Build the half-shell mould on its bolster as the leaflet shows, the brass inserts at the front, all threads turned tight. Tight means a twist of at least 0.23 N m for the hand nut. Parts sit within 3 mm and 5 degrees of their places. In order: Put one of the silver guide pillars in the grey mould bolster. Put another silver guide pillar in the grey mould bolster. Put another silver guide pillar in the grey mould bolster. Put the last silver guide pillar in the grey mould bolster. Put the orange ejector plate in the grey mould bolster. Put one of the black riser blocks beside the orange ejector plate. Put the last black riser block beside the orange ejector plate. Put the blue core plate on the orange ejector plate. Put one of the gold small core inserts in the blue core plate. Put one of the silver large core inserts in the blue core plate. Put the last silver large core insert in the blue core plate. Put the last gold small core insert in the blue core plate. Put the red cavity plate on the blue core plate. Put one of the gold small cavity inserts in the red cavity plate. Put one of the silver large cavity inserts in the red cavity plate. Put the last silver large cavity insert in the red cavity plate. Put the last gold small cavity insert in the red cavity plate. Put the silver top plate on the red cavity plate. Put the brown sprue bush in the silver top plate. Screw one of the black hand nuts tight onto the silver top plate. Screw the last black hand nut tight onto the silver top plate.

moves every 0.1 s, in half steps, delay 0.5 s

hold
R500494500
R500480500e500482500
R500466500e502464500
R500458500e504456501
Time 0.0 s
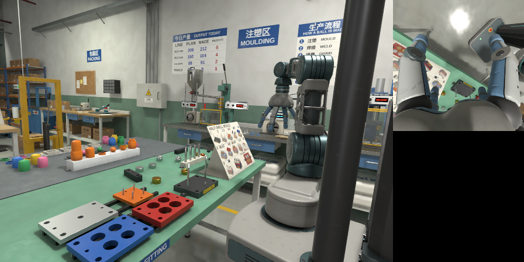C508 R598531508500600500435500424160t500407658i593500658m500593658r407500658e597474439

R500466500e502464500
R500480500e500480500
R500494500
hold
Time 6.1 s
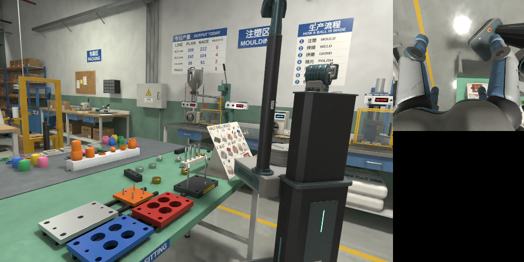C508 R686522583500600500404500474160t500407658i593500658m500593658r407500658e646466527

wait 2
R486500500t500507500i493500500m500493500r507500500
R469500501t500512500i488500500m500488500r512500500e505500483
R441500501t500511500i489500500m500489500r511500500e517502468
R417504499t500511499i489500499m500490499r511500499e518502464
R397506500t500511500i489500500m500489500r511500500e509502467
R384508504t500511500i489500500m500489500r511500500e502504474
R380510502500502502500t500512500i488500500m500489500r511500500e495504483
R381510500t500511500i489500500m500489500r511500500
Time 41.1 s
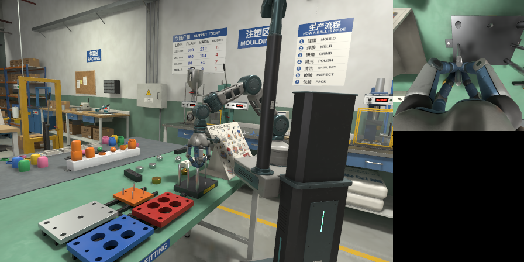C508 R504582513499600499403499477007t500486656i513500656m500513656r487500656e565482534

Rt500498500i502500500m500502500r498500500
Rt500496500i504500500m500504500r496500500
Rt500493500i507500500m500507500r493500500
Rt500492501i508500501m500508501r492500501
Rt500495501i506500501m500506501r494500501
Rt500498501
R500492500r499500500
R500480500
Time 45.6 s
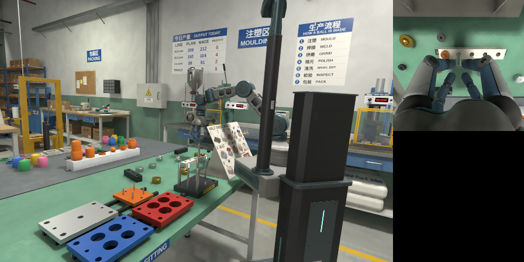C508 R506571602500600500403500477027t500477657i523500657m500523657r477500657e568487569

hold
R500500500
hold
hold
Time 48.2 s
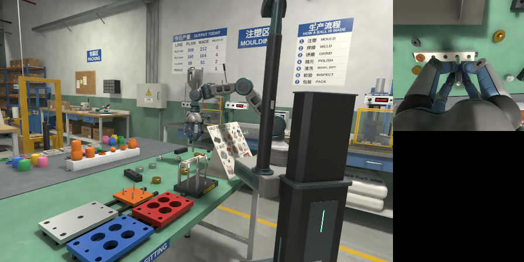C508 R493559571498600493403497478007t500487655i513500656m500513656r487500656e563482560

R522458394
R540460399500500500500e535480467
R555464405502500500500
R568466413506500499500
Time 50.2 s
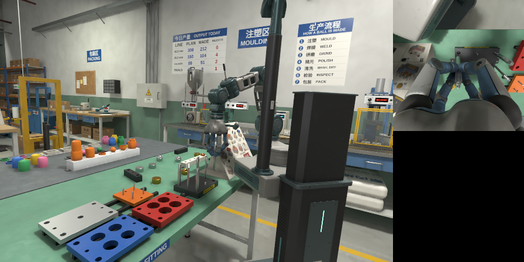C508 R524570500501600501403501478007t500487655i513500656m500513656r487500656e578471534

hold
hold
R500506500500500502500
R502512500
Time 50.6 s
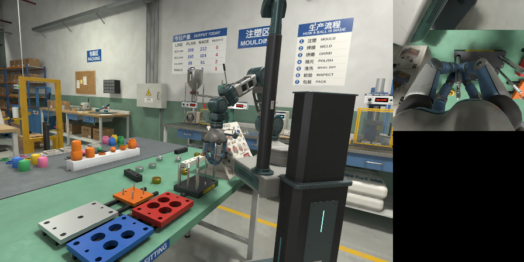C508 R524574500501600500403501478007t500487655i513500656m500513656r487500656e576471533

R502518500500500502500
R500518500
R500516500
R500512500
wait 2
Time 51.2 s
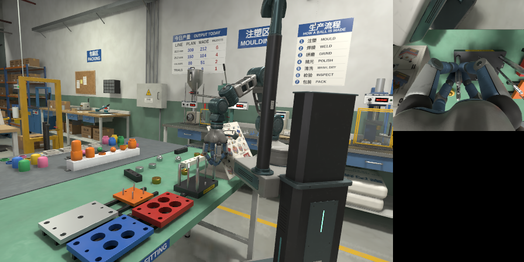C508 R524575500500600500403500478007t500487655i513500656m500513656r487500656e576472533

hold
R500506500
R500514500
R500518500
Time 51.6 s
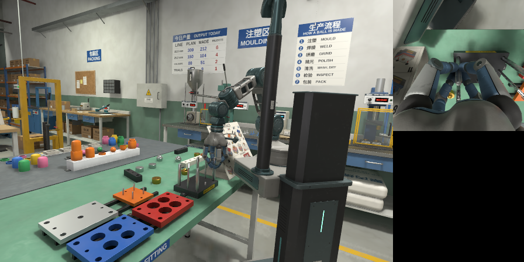C508 R524579500499600500403499478007t500487655i513500656m500513656r487500656e575472532

R500516500
R500510500
hold
hold
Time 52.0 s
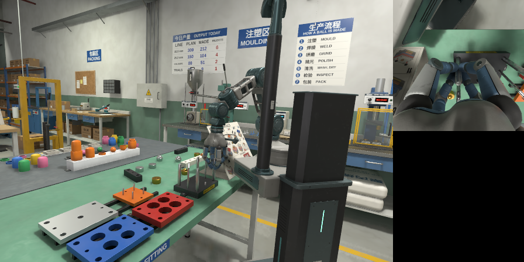C508 R524581500499600500403499478007t500487655i513500656m500513656r487500656e574473532

Rt500509496i485500492m500485492r515500492
Rt500499500i501500500m500501500r499500500
Rt500498500i502500500m500502500r498500500
Rt500496500i504500500m500504500r496500500
Rt500494500i507500500m500506500r494500500
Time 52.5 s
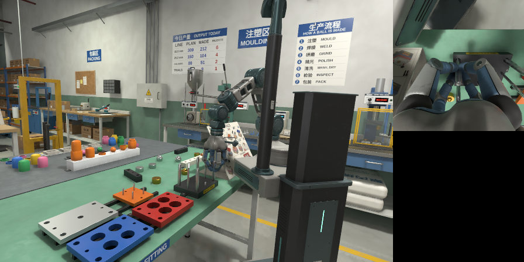C508 R524582500499600500403499478011t500485656i515500656m500515656r485500656e573473531

Rt500492501i508500501m500507501r493500501
Rt500495501i506500501
hold
R500496500t500499501
R500488500
R500470500
R500452500
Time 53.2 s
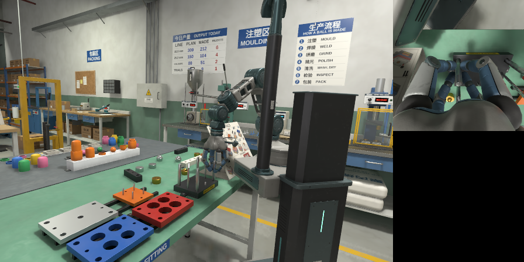C508 R524583500499600500403499478025t500478657i522500657m500522657r478500657e573473531

R500440500
R500436500
R500444500
R500460500
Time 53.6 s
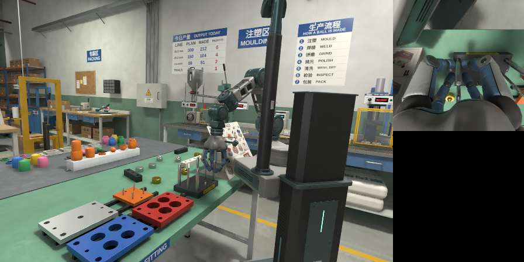C508 R524581500499600500403499478027t500477657i523500657m500523657r477500657e575473532

R500480500
R500492500
hold
hold
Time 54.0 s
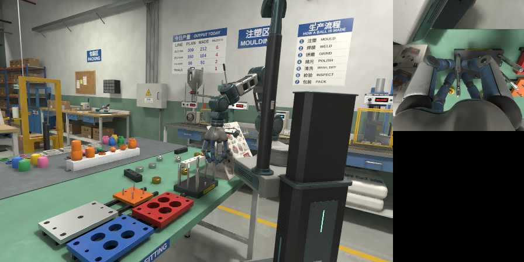C508 R524569500499600500403499478027t500476658i523500657m500523657r477500657e580470535

hold
R498490500t500488500i512500500m500513500r487500500
R492478497t500479500i524500500m500525500r475500500
R469476491500504500500t500472500i534500500m500534500r466500500
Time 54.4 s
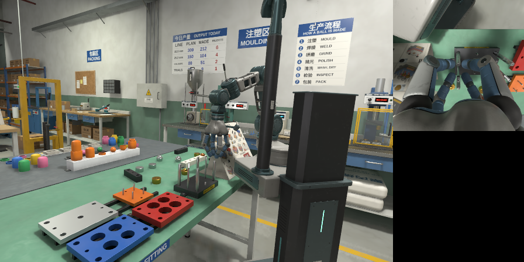C508 R524565500499600500403499478027t500476658i523500657m500523657r477500657e580469536

R444484485500508500500t500468501i538500500m500538500r462500500
R417496477500512500500t500463500i537500500m500537500r463500500
R401504475500514500500
R395508472500514500500i514500499
R395510472500514500500
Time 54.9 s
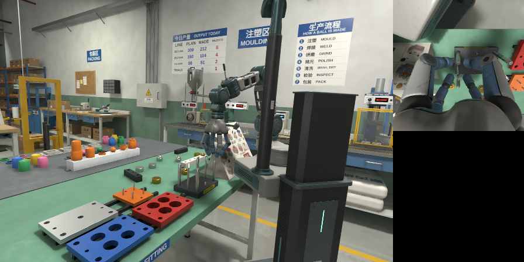C508 R522561500499600500402499479068t500457658i544500658m500544658r456500658e579469536

R395510472500516502500
R395510470500516502500
R396508464500514502500
R400508456500514502500
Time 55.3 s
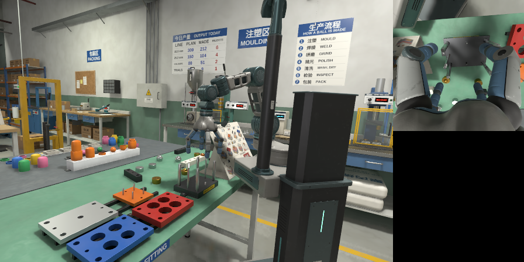C508 R506561496500600500401500486136t500422658i577500658m500577658r423500658e562474530

R405510447500516502500
R410510440500516502500e419552445
R418510431500516502500
R423510423500514502500
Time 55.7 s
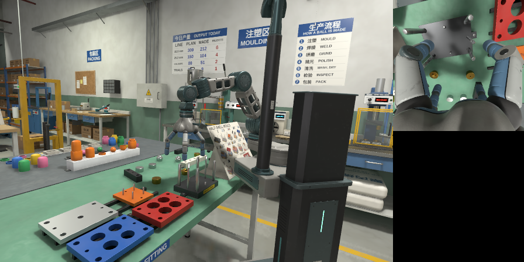C508 R484563490501600500400501497141t500420658i580500657m500580658r420500658e543482522

R428510416500514502500
R432514415500514502500
R439528422500514502500
R448546431500512502500
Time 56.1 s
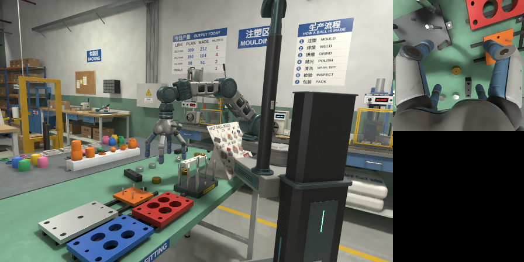C508 R462565477501600500401501510141t500420658i580500657m500580658r420500658e525493510

R465562452
R480570471500504502500
R492558489
R496538497e498522500
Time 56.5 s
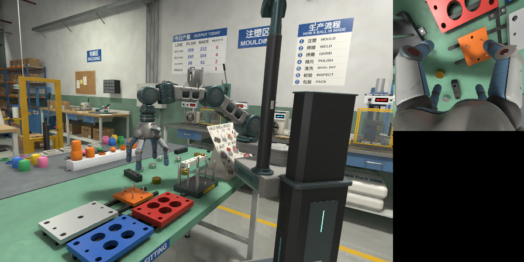C508 R448569460501600500402501520141t500420658i580500657m500580658r420500658e511503494

R500518500
hold
hold
hold
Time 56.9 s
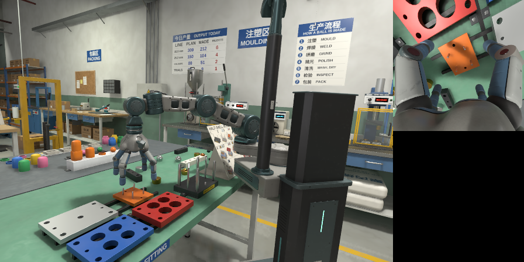C508 R443582453501600500403501524141t500420658i580500657m500580658r420500658e506512487

hold
R500510500
R500524500
R500544498
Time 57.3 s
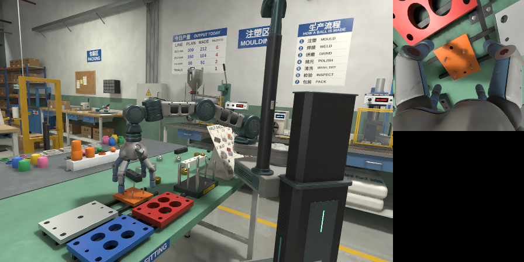C508 R443584453500600500403500524141t500420658i580500657m500580658r420500658e506513487

R500558498502500502500
R500552500
R500534502
R500516502
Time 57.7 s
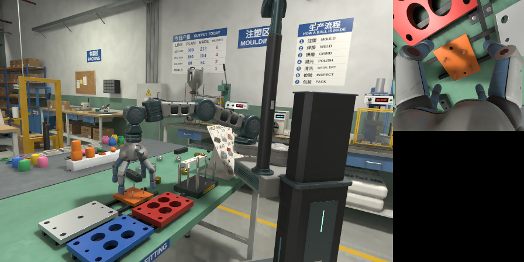C508 R443587453500600500403500524141t500420658i580500657m500580658r420500658e506514487

hold
hold
hold
hold
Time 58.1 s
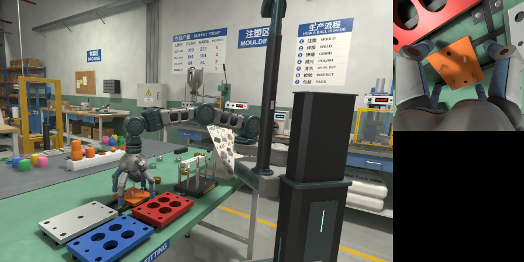C508 R443596453500600501403500524141t500420658i580500657m500580658r420500658e505518486

Rt500511500i488500500m500489500r511500500
hold
Rt500510500i488500500m500489500r511500500
Rt500498500i488500500m500489500r511500500
Ri488500500m500501500r511500500
Ri488500500r511500500
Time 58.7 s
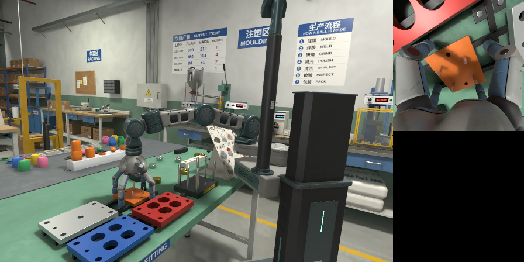C508 R443597453500600501403499524137t500422658i578500658m500579658r421500658e505518486

Rt500499500i495500500r511500500
Rt500503500i495500500m500494500r505500500
Rt500513501i481500498m500478500r519500498
Rt500522500i467500494m500465497r532500494
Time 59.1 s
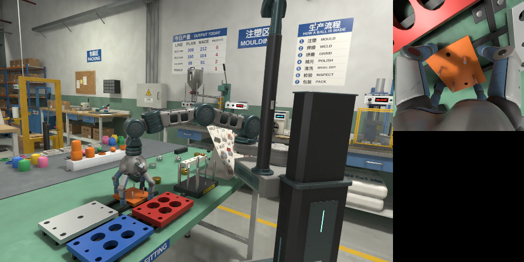C508 R442597453500600501403499524126t500426658i561500658m500571658r437500658e505518486

R500494500t500524499i462500491m500462495r537500491
R500482500r536500492
R502460500
R504434501
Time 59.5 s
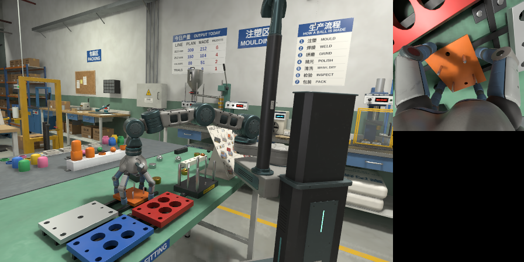C508 R443597453500600501403499524122t500428658i560500658m500569658r440500658e505518486

R509414505
R517408511e516460515
R531412519e528454527
R546418527
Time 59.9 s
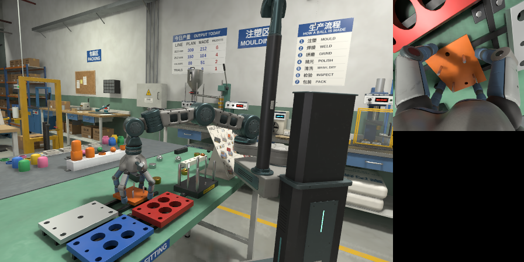C508 R443592453500600501403499524119t500429658i558500658m500568658r441500658e506517486

R563430538
R576446548
R585462554
R590472556
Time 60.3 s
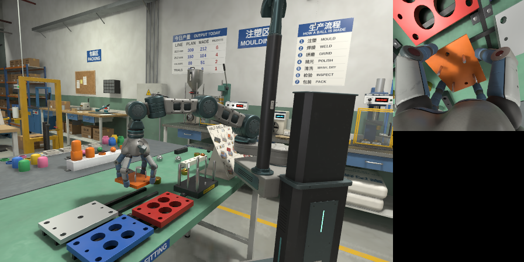C508 R446576455499600501403499524119t500429658i558500658m500568658r441500658e510508490

R594478557
R594480557
R592480557
R592480557
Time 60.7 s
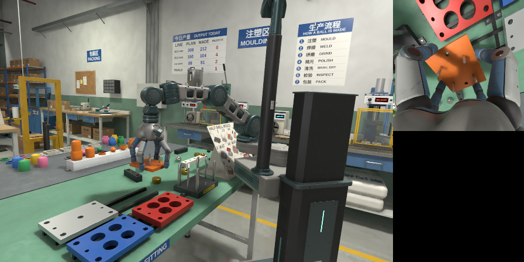C508 R463564465499600501403499524119t500429658i558500658m500568658r441500658e523495501

R594480557
R594480557
R583488551
R568504543
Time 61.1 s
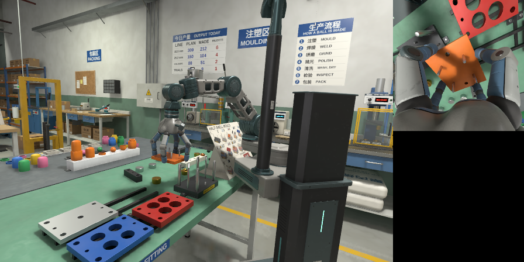C508 R480561475499600501403498524119t500429658i558500658m500568658r441500658e540484514

R546520529
R524526516
R507520505
hold
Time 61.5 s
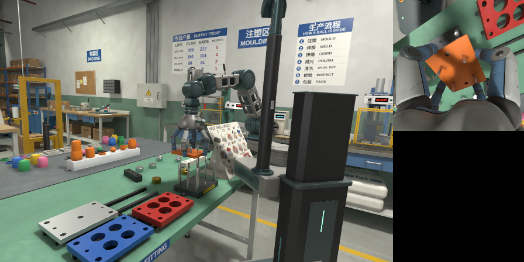C508 R500558488499600500403498524119t500429658i558500658m500568658r441500658e558475525

R500500500
hold
hold
hold
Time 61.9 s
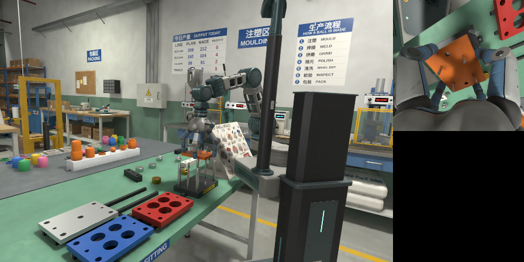C508 R505562491499600501403499524119t500429658i558500658m500568658r441500658e563474528

R500510500
R500526500
R498550500500502500500e490522488
R498570500e484526485
R500582502500502500500
R500584502500502500500
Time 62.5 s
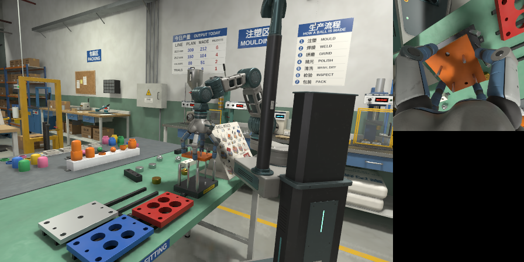C508 R505564491499600501403499524119t500429658i558500658m500568658r441500658e562474528

R498572502
R500556502500502500500
R500536500
R500522500
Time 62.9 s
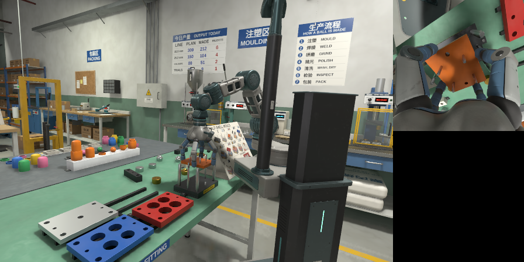C508 R504575491500600501403499525119t500429658i558500658m500568658r441500658e559479525

R502508500
hold
hold
hold
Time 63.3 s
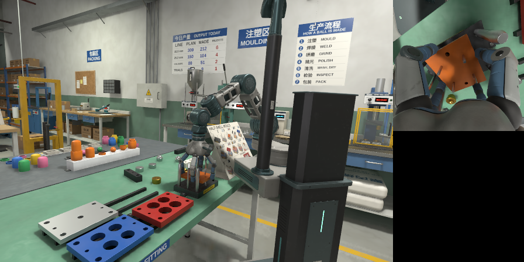C508 R504590491500600501404500526119t500429658i558500658m500568658r441500658e554483522

hold
R500502500
R500506500
R500508500
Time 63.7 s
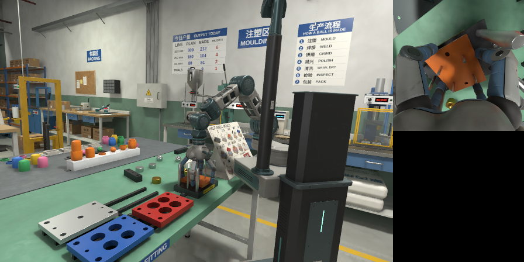C508 R504592491500600501404500526119t500429658i558500658m500568658r441500658e554484522

R500506500
hold
R500500500
hold
hold
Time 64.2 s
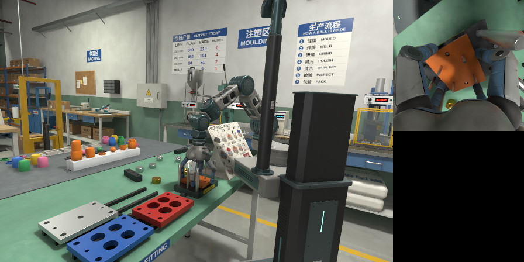C508 R504593491500600501404500526119t500429658i558500658m500568658r441500658e553484521

R500500500t500517500i472500495m499473498r527500495
Rt500506500i490500499m500491500r509500499
Rt500499500i501500500m500501500r499500500
Rt500497500i503500500m500503500r497500500
Rt500495500i505500500m500505500r496500500
Rt500491500i519500500m500510500r483500500
Rt500493500i517500500m500507500
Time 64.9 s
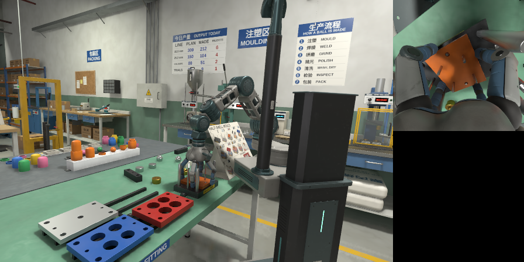C508 R504594491500600501404500526121t500428657i559500658m500568658r440500657e553485521

Rt500499500i512500500m500503500r489500500
R500498500t500504500i503500500
R500486500
R500472500
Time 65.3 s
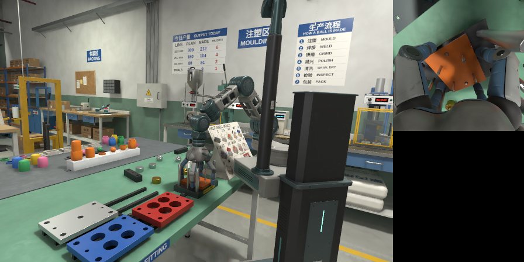C508 R504594491500600501404500527132t500423658i566500658m500573658r434500658e553485521

R502448500
R502426500
R500412500
R500408502500500500500
